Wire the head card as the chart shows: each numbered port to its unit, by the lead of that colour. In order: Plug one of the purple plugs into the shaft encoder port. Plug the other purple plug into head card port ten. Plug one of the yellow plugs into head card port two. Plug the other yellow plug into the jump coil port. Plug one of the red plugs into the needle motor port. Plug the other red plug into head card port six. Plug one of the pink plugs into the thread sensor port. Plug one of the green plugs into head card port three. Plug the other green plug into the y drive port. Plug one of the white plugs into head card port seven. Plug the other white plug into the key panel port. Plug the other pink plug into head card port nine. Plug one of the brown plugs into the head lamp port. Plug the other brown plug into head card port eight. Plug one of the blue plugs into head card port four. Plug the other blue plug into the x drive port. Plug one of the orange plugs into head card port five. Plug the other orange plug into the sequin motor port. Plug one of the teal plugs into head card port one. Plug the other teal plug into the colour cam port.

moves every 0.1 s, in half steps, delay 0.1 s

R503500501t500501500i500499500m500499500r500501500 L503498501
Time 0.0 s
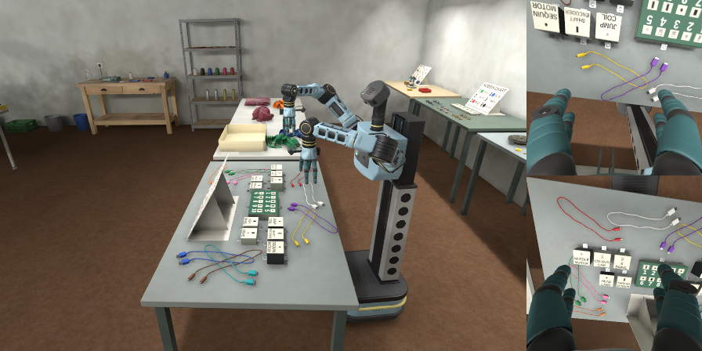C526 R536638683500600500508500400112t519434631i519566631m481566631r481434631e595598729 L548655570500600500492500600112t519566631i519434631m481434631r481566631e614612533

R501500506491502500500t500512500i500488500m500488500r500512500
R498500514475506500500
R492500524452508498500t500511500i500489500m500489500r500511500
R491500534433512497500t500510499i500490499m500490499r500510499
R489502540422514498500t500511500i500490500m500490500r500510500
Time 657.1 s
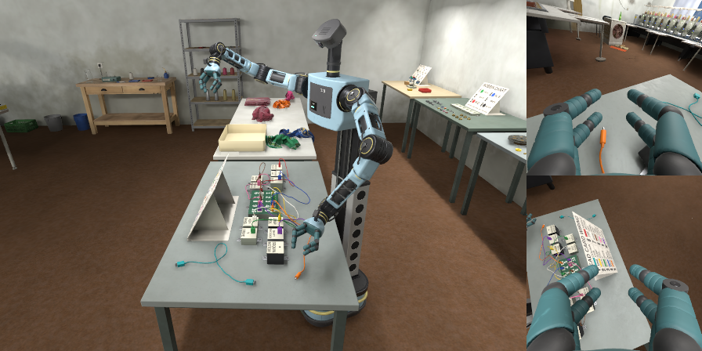C526 R430577674478583448408500539040t519472631i519528631m481528631r481472631e502569732 L532695490441532425419487558034t519525631i519475631m481475631r481525631e602608520

L502576490
L500540496496498488500
hold
hold
hold
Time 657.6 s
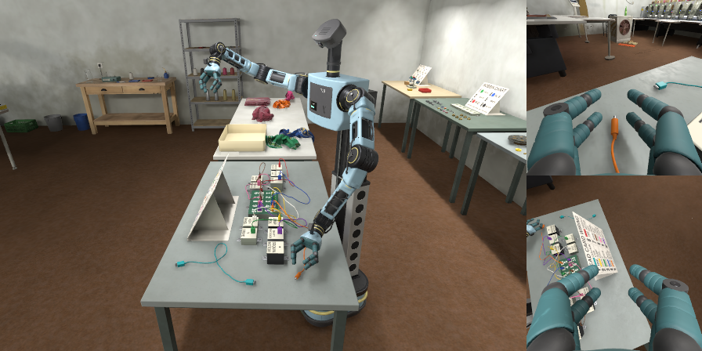C526 R430577674478583448408500539040t519472631i519528631m481528631r481472631e502569732 L532708489448533422417499555034t519525631i519475631m481475631r481525631e593620528

hold
hold
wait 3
L498526501501502497500t500499500i500501500m500501500r500499500
L498550501e486544541
L501562502e485556553
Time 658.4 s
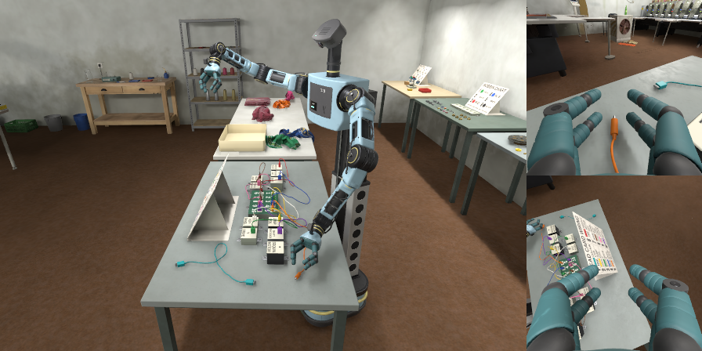C526 R430577674478583448408500539040t519472631i519528631m481528631r481472631e502569732 L531708489448534422417499556034t519525631i519475631m481475631r481525631e593620529

L504552503e488550551
L505536502
L504522503
L503512501
hold
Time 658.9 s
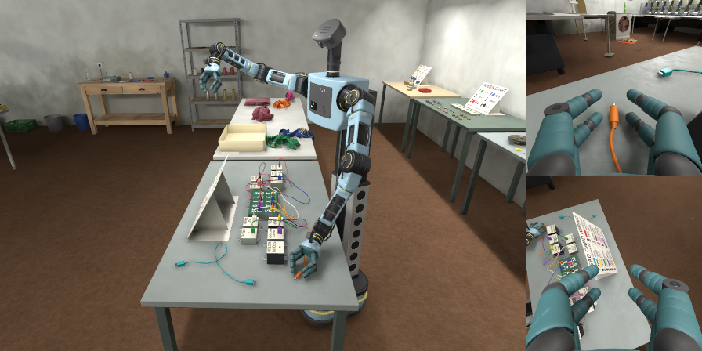C526 R430577674478583448408500539040t519472631i519528631m481528631r481472631e502569732 L531718489447534422417500556032t519524631i519476631m481476631r481525631e590629538

hold
hold
Lt500495500i500505500m500505500r500495500
hold
Lt500495500i500505500r500494500
Lt500495500i500505500m500505500r500494500
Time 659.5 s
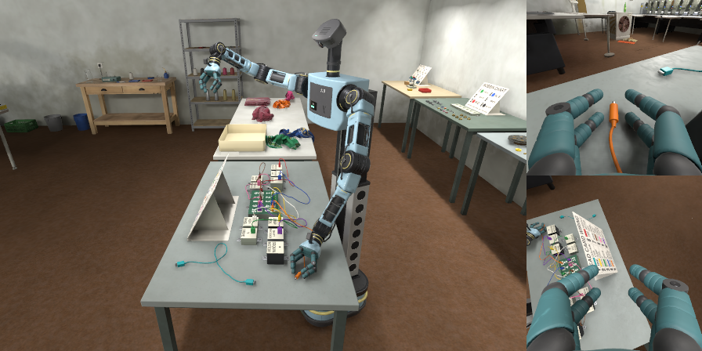C526 R430577674478583448408500539040t519472631i519528631m481528631r481472631e502569732 L531719489447534422417500556026t519521631i519479631m481478631r481523632e590630539

Lt500495500i500505500m500505500r500494499
Lt500495500i500505500r500493499
Lt500495500i500505500m500505500r500493499
Lt500495500i500505500m500505500
Lt500495500i500505500m500505500r500495500
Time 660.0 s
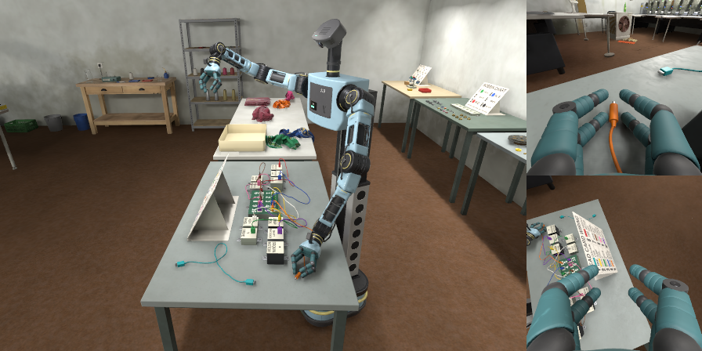C526 R430577674478583448408500539040t519472631i519528631m481528631r481472631e502569732 L531719489447535422417500556012t519513631i519485631m481484631r481517631e590630539

Lt500495500i500505500m500505500r500495500
Lt500495500i500505500m500501500r500499500
Lt500495500i500505500r500500499
Li500505500m500500499r500500499
Lt500494496i500510495m500513495r500487495
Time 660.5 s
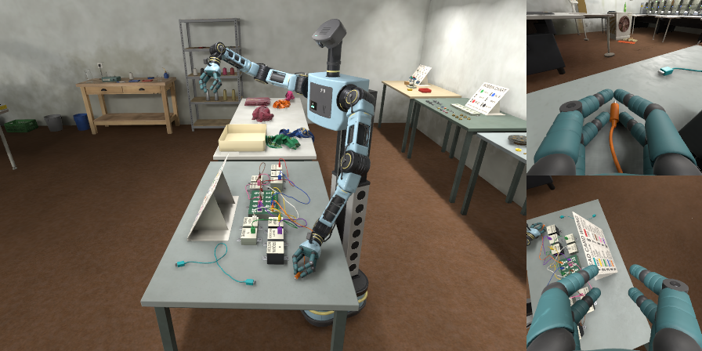C526 R430577674478583448408500539040t519472631i519528631m481528631r481472631e502569732 L531719489447535422417500556000t519506631i519492631m481486632r481514632e590630539

Lt500495497i500509495m500512496r500487496
Lt500499498i500504497m500509498r500491498
L503496501t500503500i500499499m500504499r500495499
L502490499t500505501i500497501m500503500r500497500
L502480499t500503501r500496500
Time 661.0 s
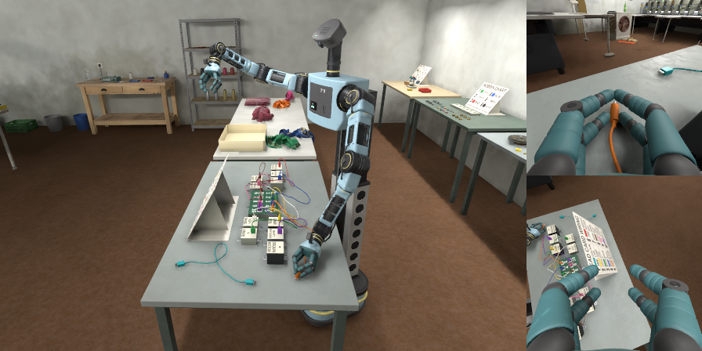C526 R430577674478583448408500539040t519472631i519528631m481528631r481472631e502569732 L531719489447535422417500556000t519507630i519493630m481487632r481513631e590630538

L500468500i500498501m500505499r500495499
L502454499i500499500r500494498
L502442499m500506498r500493498
L502444499m500507498
L502462499m500507497r500492498
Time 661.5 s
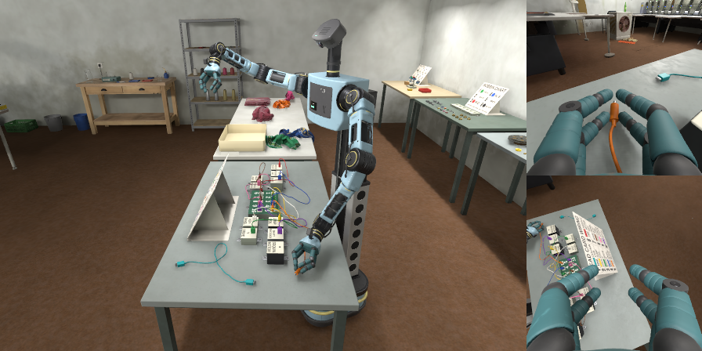C526 R430577674478583448408500539040t519472631i519528631m481528631r481472631e502569732 L531712489448535422417500556003t519510631i519491631m481487632r481513632e594624532

Lm500508497r500492497
Lm500509497r500491497
Lm500509496r500491496
Lm500510496r500490496
L501496502500502500500
L499486503504512498500m500511496r500489496
